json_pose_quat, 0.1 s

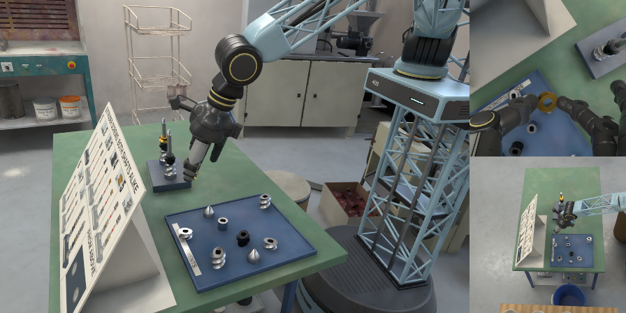R 857 250 145, 29 -14 -95, -42 -91 0, 24, tips 0 -25 175, 30 98 175, 0 22 177, -30 96 176. Camera 948 927 532, -24 -86 -46, -97 24 6
{"arm": {"position": [0.857, 0.250, 0.145], "rotation": [0.037, 0.963, -0.212, 0.161], "gripper": 0.024, "thumb": [0.000, -0.025, 0.175], "index": [0.030, 0.098, 0.175], "middle": [0.000, 0.022, 0.177], "ring": [-0.030, 0.096, 0.176]}}

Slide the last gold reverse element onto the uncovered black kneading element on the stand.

{"arm": {"position": [0.860, 0.205, 0.171], "rotation": [0.040, 0.958, -0.233, 0.160], "gripper": 0.010, "thumb": [0.000, -0.020, 0.173], "index": [0.030, 0.094, 0.177], "middle": [0.000, 0.013, 0.174], "ring": [-0.030, 0.094, 0.177]}}
